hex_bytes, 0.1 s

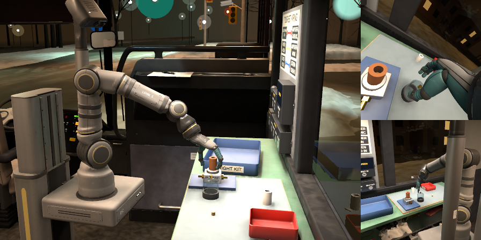R 101 444 1259, 10 99 9, 84 -4 -54, 50, tips 13 9 105, 17 72 106, 3 72 105. Base. Camera 1424, 0 22 97, 100 0 0

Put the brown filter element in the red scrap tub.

88676C7EA7AC8FA9595A380080080080080080080180A7F3800800800
